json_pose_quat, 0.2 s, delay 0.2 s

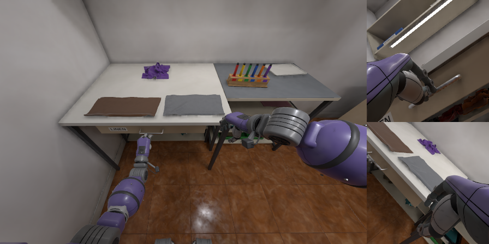R 445 -173 929, 10 4 -99, 93 34 10, 40, tips 15 20 124, 21 74 125, 4 74 125, -12 75 122. L 570 197 727, 88 1 -47, -47 0 -88, 0, tips 15 -54 118, 25 -49 124, 5 -40 118, -10 -42 57. Base. Head 0 49. Camera 159 0 1327, 66 0 -75, 0 -100 0
{"right": {"position": [0.445, -0.173, 0.929], "rotation": [0.029, 0.573, 0.818, 0.042], "gripper": 0.040, "thumb": [0.015, 0.020, 0.124], "index": [0.021, 0.074, 0.125], "middle": [0.004, 0.074, 0.125], "ring": [-0.012, 0.075, 0.122]}, "left": {"position": [0.570, 0.197, 0.727], "rotation": [0.365, -0.610, 0.605, -0.360], "gripper": 0.000, "thumb": [0.015, -0.054, 0.118], "index": [0.025, -0.049, 0.124], "middle": [0.005, -0.040, 0.118], "ring": [-0.010, -0.042, 0.057]}, "base": [0.000, 0.000, 0.000], "head": [0.001, 0.850]}

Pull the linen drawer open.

{"right": {"thumb": [0.015, 0.019, 0.124]}, "left": {"position": [0.571, 0.197, 0.735], "rotation": [0.326, -0.631, 0.627, -0.320], "gripper": 0.025, "thumb": [0.013, -0.026, 0.123], "index": [0.026, -0.066, 0.127], "middle": [0.005, -0.066, 0.126], "ring": [-0.010, -0.040, 0.066]}}
